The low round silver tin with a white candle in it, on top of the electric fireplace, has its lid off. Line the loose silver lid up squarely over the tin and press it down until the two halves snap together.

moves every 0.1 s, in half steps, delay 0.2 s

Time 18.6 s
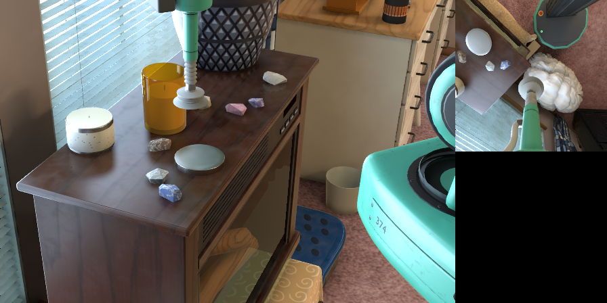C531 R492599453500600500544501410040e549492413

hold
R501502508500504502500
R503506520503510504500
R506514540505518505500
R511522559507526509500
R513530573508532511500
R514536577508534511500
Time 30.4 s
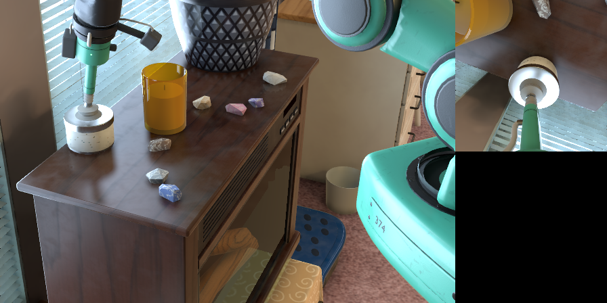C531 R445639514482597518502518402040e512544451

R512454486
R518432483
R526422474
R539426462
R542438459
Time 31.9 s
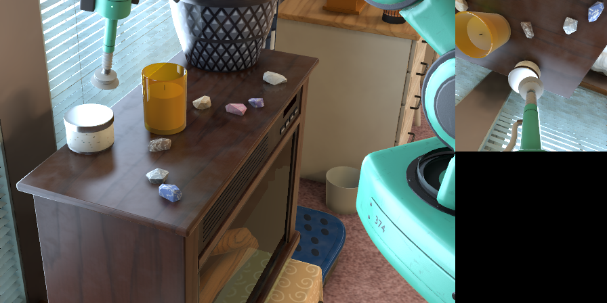C531 R456616504482597518502518402040e522519442

hold
hold
hold
hold
hold
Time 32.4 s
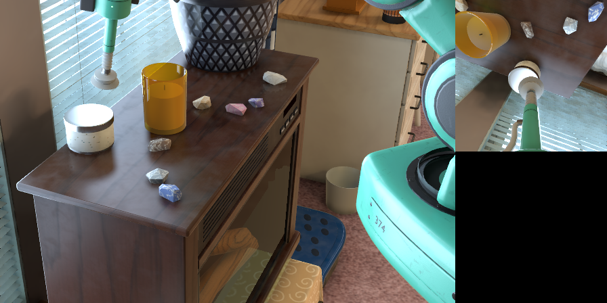C531 R456616504482597518502518402040e522519442

done
